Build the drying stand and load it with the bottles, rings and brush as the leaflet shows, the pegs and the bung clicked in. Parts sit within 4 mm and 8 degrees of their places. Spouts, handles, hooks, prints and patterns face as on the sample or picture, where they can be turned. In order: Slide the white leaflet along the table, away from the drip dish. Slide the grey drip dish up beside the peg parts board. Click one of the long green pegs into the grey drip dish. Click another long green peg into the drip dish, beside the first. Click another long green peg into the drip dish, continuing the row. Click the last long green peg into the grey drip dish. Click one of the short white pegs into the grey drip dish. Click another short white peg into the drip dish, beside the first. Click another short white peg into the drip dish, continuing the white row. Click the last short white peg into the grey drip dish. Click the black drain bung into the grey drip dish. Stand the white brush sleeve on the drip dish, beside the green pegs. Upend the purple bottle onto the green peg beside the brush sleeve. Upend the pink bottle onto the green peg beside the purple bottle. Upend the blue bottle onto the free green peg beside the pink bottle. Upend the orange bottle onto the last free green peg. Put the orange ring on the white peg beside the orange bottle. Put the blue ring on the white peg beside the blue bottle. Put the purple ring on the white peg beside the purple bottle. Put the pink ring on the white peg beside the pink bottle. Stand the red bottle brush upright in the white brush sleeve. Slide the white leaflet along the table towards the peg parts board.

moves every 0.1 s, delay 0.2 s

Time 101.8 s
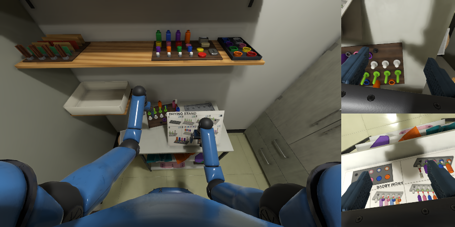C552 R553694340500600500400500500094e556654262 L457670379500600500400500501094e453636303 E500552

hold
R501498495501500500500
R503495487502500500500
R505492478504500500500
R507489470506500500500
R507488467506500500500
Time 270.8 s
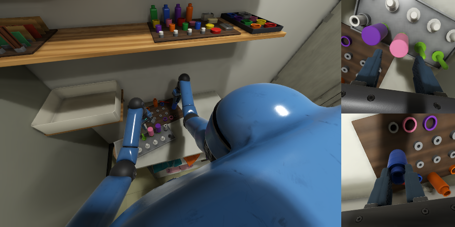C552 R512674416475597501413478457025e532631338 L464669355514599505427514433053e455628274 E462552

R477473470500499519500 L492472497504498481500
R476471468500499519500 L491472496504499481500
R476469467500500519500 L491471496504499482500
R476468466500500519500 L491470496503499482500
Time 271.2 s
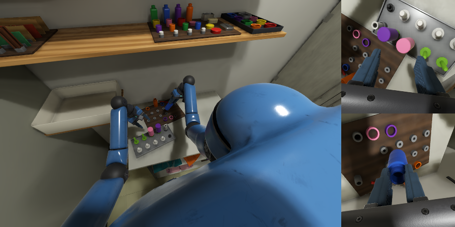C552 R503663403449586502423455456025e535639328 L461656353541591511436537433058e447630272 E462552

R475467465500499519500 L490469496503499482500
R475467464500499520500 L490469496503499482500
R475466463499499520500 L491470496503499482500
R477465463498500519500 L491470497503499481500
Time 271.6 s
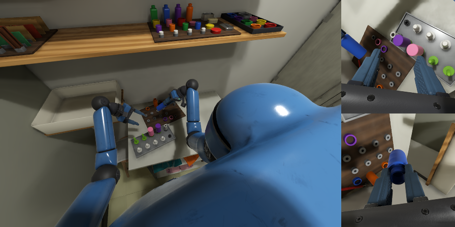C552 R492649388427568502438436455025e536646318 L457643352564575517450557434058e438630271 E462552

R477464463498500519500 L490470497503499481500
R478463463498499520500 L490471496503499482500
R480462463498498520500 L490470496503499482500
R481461464497498519500 L490470496503499482500
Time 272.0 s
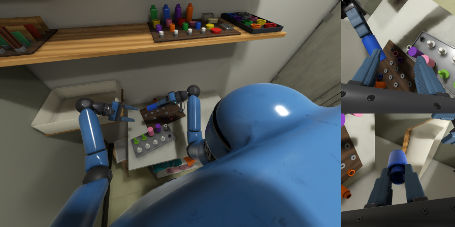C552 R482633371411545501459420456025e537651306 L452630350582553521470571437058e431629269 E462552

R482461465497499519500 L490470496503500482500
R485465468498499517500 L490473496503500483500
R487471473498499515500 L491476497503500485500
R490479480499499512500 L493482497502500489500
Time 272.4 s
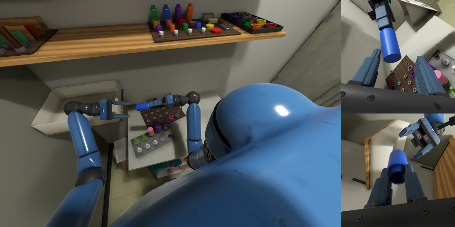C552 R474616355402518498484410458025e536654294 L448616348593528524491580440058e426629268 E462552

R494486487500499509500 L496488499501500493500
R497493494 L498494500500500496500
hold
hold
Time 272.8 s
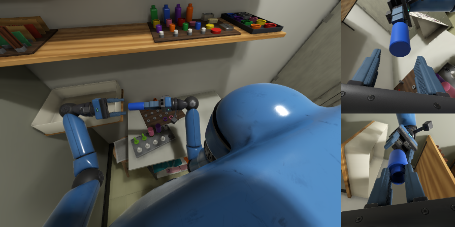C552 R470608347400503496499409459025e536655287 L445609348596513524503582442058e423629267 E462552

hold
L509501499
L517501499500500499500
L520500500
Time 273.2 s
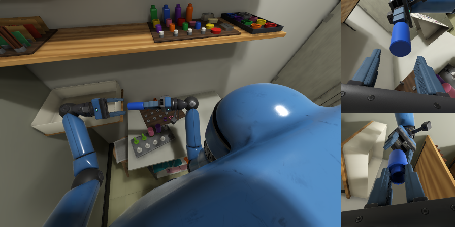C552 R470608347400503496499409459025e536655286 L445609348596513524504581442058e423629267 E462552

L521500501
L518499501
L513499500
L507500499
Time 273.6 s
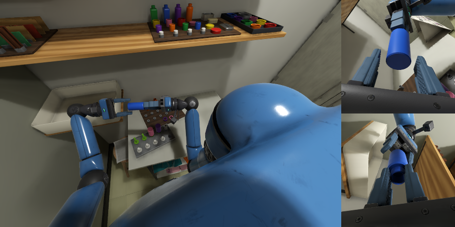C552 R470608347400503496499409459025e536655286 L454610348596512524505581442058e427631266 E462552

hold
hold
L500499500500500500476
hold
hold
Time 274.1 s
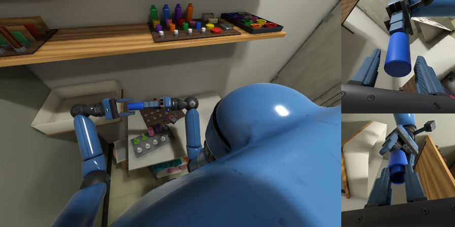C552 R470608347400503496499409459025e536655286 L457609348596512524505581442058e429632265 E462552

hold
hold
hold
hold
hold
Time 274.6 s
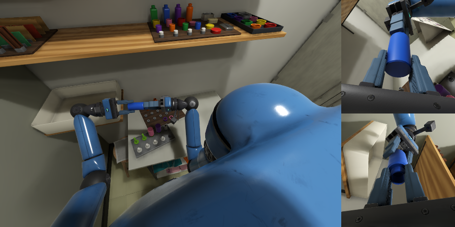C552 R470608347400503496499409459025e536655286 L457609348596512524505581442039e429632265 E462552

L500500500500500500493
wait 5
L500500500500500500504
hold
hold
R500499499500500500514
hold
hold
hold
R505500501 L495500499
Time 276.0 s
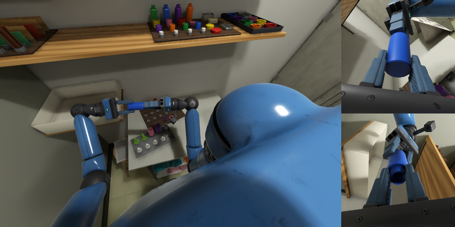C552 R470608347400503496499409459034e536655286 L457609348596512524505581442039e429632265 E462552

R514500502 L487500499
R517503506501501498500 L484503499500499503500
R512509513503501494500 L487507500501499507500
R505515522505502490500 L492511500501499511500
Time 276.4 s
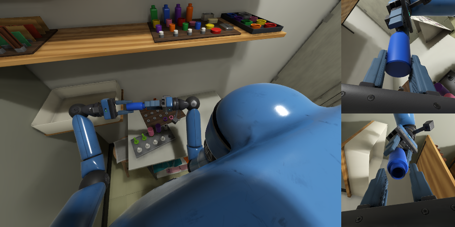C552 R473608347400503496499409459039e537655286 L454610348596512524505581442039e428632266 E462552

R500521531506503486500 L496515501500499515500
R496526537507503484500 L500519501500499517500
R494528542508503484500 L502521501500500518500
R494528544508503483500 L503521501500500518500
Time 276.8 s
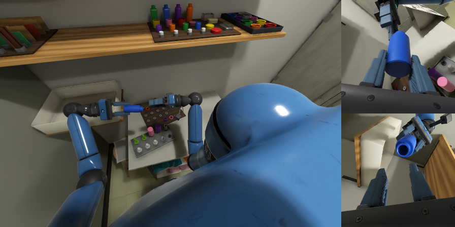C552 R476614357402517500485413453039e537654294 L450615348593527526493581442039e427631266 E462552

R494529545508503483500 L502521501500500518500
R493529546509502483500 L502522500500499518500
R494530546509502483500 L502522500501500518500
R494530546508503483500 L502522500500500518500
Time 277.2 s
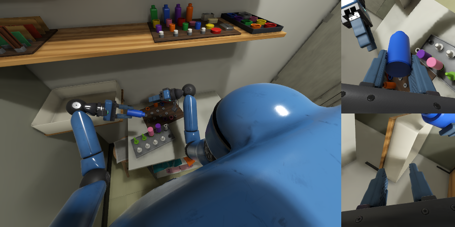C552 R473627376409541507462426445039e534650307 L451624348582551526471576442039e429631267 E462552

R494530547508503483500 L502522501500500518500
R495529547508502483500 L501522501500500519500
R495530546508502483500 L501522500499500518500
R495530546508503483500 L501521500499500518500
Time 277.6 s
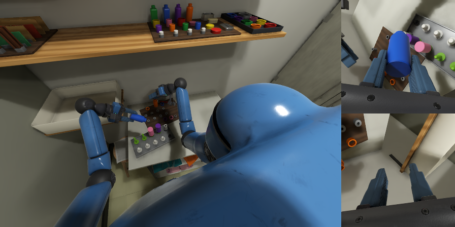C552 R470641397423561516444445438039e529644320 L451634349564572527451566443039e435633267 E462552

R495530545508502482500 L501521500500501518500
R496532544509502482500 L501521500500501518500
R497533542508502483500 L500520501499500518500
R497534537507502484500 L500519501499500518500
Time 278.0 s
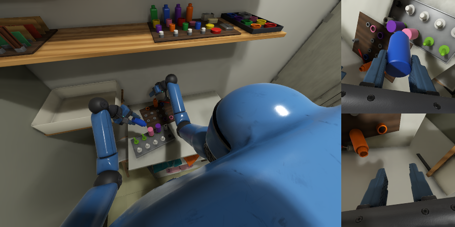C552 R467654418441577525431469434039e522636330 L452644349542587526434549443039e441634267 E462552

R498534531507502486500 L500519500499501518500
R499530521505501490500 L500518499499501519500
R500523510503500494500 L500517500499501518500
R500515503502501497500 L500515500499501516500
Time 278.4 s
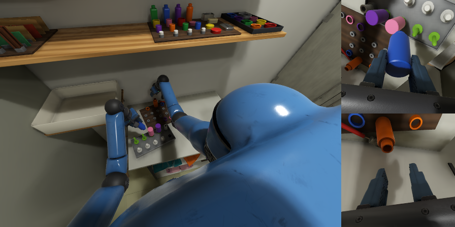C552 R466670434462586535426493433039e516627339 L452653349516596524423528443039e448636265 E462552

R500506501 L499515499498500515500
L499515499499500511500
L500516499499500507500
L500512500
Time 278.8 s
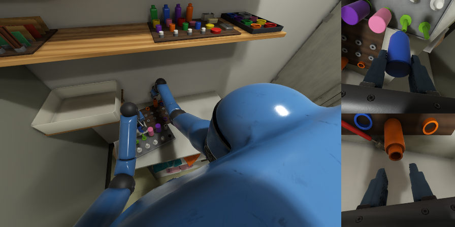C552 R466677437467587537425500434039e514625340 L451661349491597522418505443039e454637264 E462552

L500505500500500501500
hold
hold
hold
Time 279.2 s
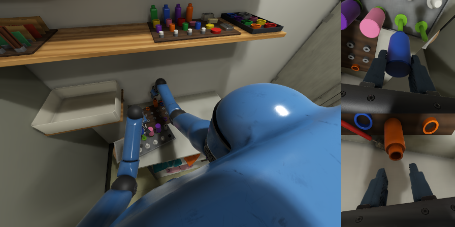C552 R466677437467587537425500434039e514625340 L451666349485597521418499443039e456638262 E462552

hold
L500499500
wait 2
L500508499501501501500
L501518498502501501500
L501524498
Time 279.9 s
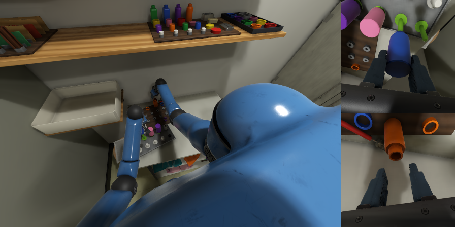C552 R466677437467587537425500434039e514625340 L451666349485596521417500444039e456638262 E462552

R500501499 L500525499
R499511500 L500526500
R499520500500499500500 L500526500
R499520500 L500523500
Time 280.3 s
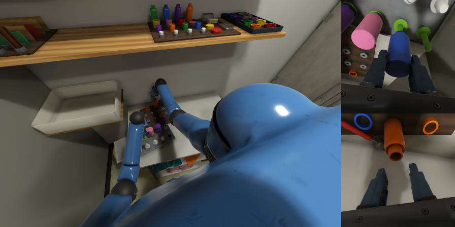C552 R466678437467587538425500434039e514625340 L451677349484596523417500444039e456641259 E462552

R500517500 L500517500
R500510499 L500509499
hold
L500500499
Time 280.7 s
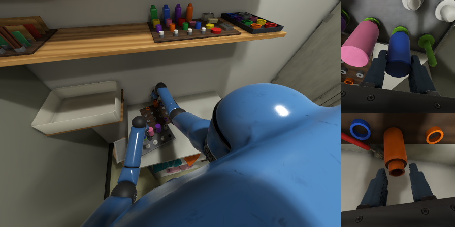C552 R466686437467587537425500433039e513624341 L452686349484596523417500444039e456642257 E462552

R501499500500500500480 L500500499500500500514
hold
R500500500
hold
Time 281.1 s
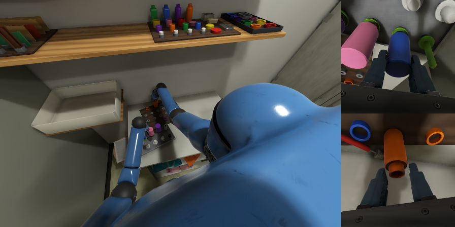C552 R466686437467587537425500433039e513624341 L451686349484596523417500444039e456642257 E462552

L500499500
hold
hold
R500499500500500500492
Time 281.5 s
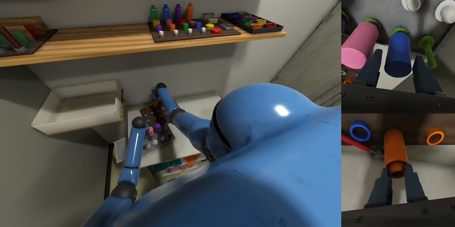C552 R466686437467587537425500433025e513624341 L451686349484596523417500444053e456642256 E462552

hold
hold
hold
L500489500
R500498499 L500478500
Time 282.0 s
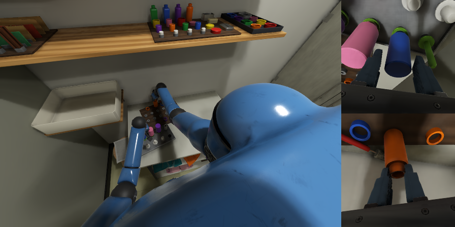C552 R466686437467587537425500433025e513624341 L451686349484596523417500444053e456642256 E462552

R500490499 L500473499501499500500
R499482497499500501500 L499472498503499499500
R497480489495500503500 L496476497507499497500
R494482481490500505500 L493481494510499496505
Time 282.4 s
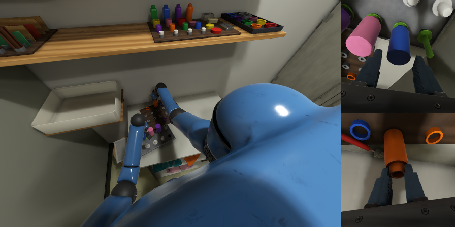C552 R466685437467587537425500433025e513624341 L451679349484596523417500444053e456642257 E462552

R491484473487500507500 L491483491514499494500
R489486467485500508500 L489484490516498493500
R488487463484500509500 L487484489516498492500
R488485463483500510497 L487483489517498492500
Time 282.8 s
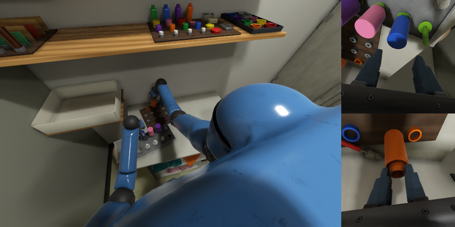C552 R463677429460588526426486435026e514626339 L449669346490592538419514443053e454646250 E462552

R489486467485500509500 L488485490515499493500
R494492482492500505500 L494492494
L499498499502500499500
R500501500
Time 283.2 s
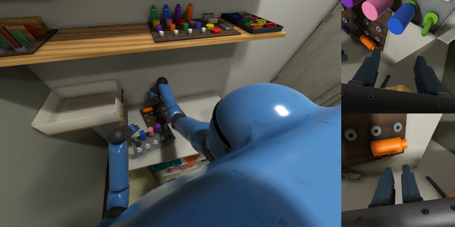C552 R458670414449586506429461441019e516630336 L443662342499581559423537448058e451651236 E462552

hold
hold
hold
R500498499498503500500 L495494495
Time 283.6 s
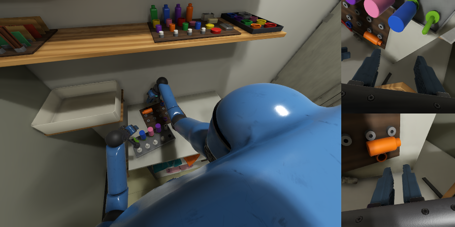C552 R458670412448585504430459442019e516630335 L443662341500580560424539448058e450652235 E462552

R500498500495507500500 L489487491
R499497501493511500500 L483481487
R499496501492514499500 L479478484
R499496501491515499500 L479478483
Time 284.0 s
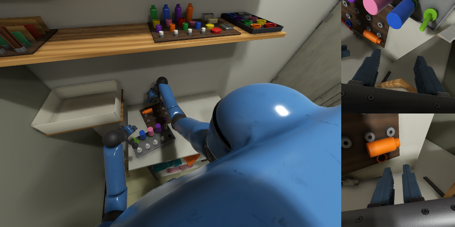C552 R458670413448585503427457447019e516630336 L440659339500580560424539448058e450652235 E462552

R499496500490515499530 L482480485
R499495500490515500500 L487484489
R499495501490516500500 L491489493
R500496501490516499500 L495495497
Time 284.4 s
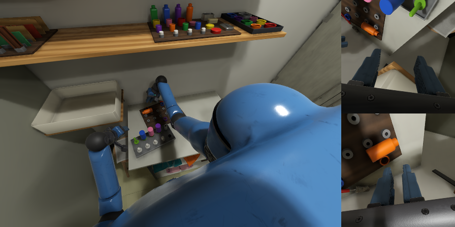C552 R457668413450586503417452471019e515629337 L432649332500580560424539449058e447651235 E462552

R500496501491515499500
R499496501491516499500
R499495500490516499500
R499495500491515499500 L500499499
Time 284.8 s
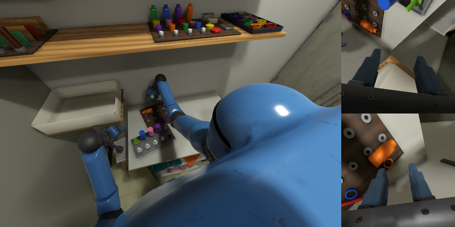C552 R457666413451587502413451499044e514627338 L429647330500580560424539448058e446651236 E462552

R499496501491516499500
R499496501491516499500
R500496500491516499500
R499496500491516499500
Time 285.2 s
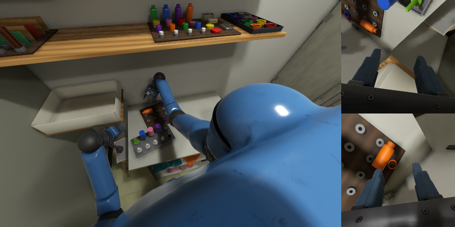C552 R456665414453588501416454528049e513626339 L429646330500580560424539448058e446651236 E462552

R499495501491516499500
R499495501491516499500 L500500500
R499496500491516499500
R499496500491516499500
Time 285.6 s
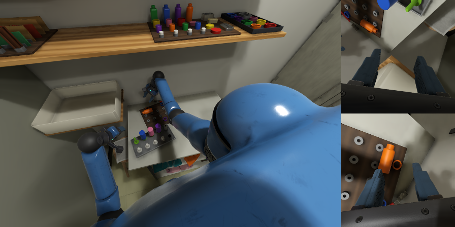C552 R456663414454589500425461554049e512624340 L429647330500580560424539448058e446651236 E462552

R499496501492516499500
R499496501492514499500
R500497500493512499500
R500497500495510499500
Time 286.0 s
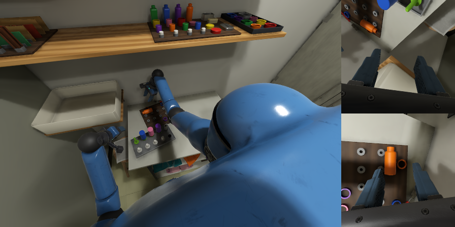C552 R456661414456590500441471576049e511622342 L429647330500580560424539448058e446651236 E462552

R500498500497507500500
R500499500499503500500
hold
hold
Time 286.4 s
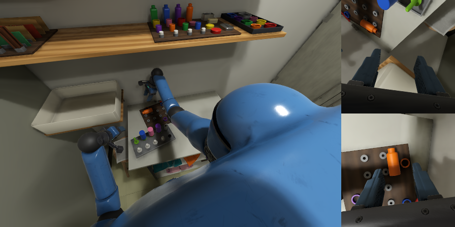C552 R455660415456590499454479586049e511621342 L429647330500580560424539448058e446651236 E462552

R500501500 L500501500
R500506500e500506501 L500506500e500507500
R500513500e500514501 L500514500e500515500
R500520500e500519500 L500520500e500520499
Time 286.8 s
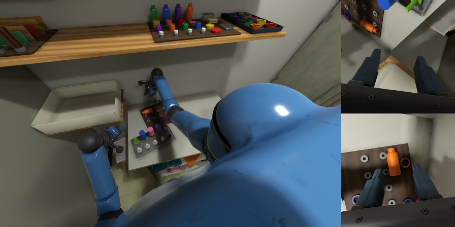C552 R455660415457590499454479586049e511621342 L429647330500580560424539448058e446651236 E462552

R500524500e500520500 L500524500e501521497
R500524500e500521500 L500524499e501521497
R500520499e500520500 L500520499e500521499
R500518499e500520500 L501518500e500520500
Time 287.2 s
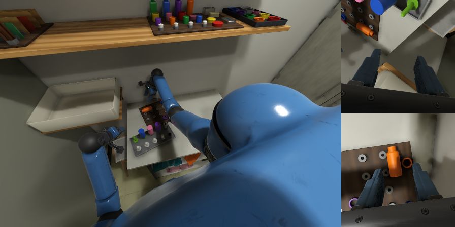C552 R455661415457590499454479586049e511622342 L429648330500580560424539448058e446651235 E462552

R500519500e500519500 L501518500e500520500
R500520500e500519501 L500520500e500520499
R500519500e500519500 L500520500e500520500
R500518500e500519500 L500519500e500520500
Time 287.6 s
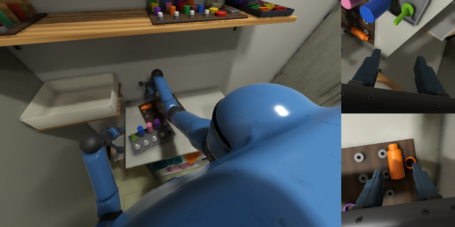C552 R455662415457590499454479586049e511622342 L429648330500580560424539448058e446651235 E462552

R500518500e500519500 L500518500e500520501
R500518500e500519500 L500518499e500520501
R500516499e500519501 L500515499e499519502
R500509499e500515501 L500509500e499515504
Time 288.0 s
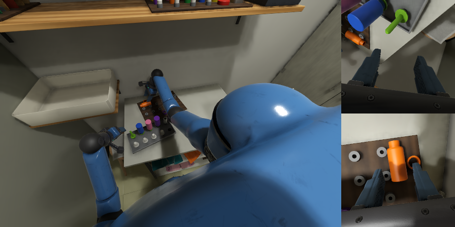C552 R455662415457590499454479586049e511622342 L429648330500580560424539448058e446651235 E462552

R500503500
hold
hold
R501500499
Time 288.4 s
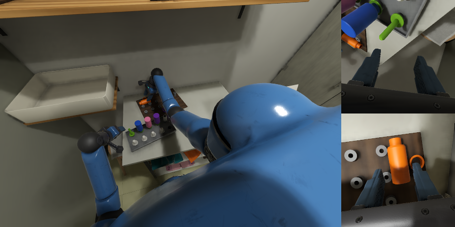C552 R455660414457590499454479586049e511621342 L429646330500580560424539448058e446651236 E462552

hold
R500502500
R498506500499500500500
R496509500
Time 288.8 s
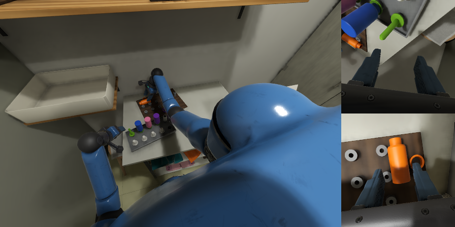C552 R455660415457590499454479586049e511621342 L429646330500580560424539448058e446651236 E462552

R496509500
R497507500
R498504500
hold
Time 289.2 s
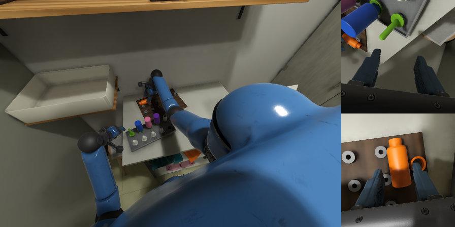C552 R454663415457590498454480586049e510621342 L429647330500580560424539448058e446651236 E462552

hold
R496508500500501500500
R491517500500502500500
R490519500
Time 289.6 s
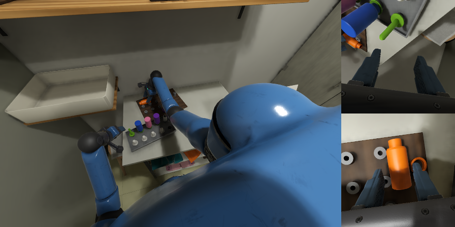C552 R454664415457590498454480586049e510621342 L429647330500580560424539448058e446651236 E462552

R492515500
R496508499
R499503499
hold
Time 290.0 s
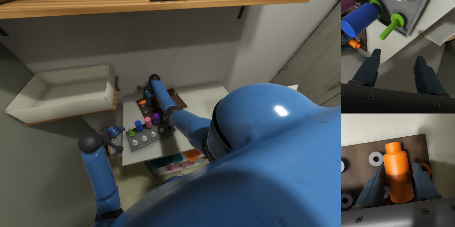C552 R450672415457590499455480587049e508620342 L429647330500580560424539448058e446651236 E462552

R500499500500500500484
hold
hold
hold
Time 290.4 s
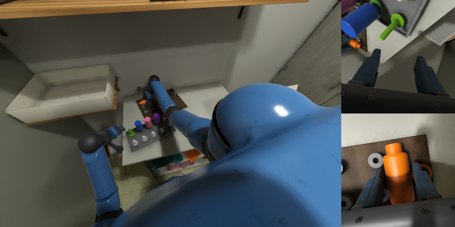C552 R449673415457590499455480587049e508620342 L429647330500580560424539448058e446651236 E462552

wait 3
R500500500500500500492
hold
hold
R505490500 L499505491500500501500
R509481499 L499511481499499502500
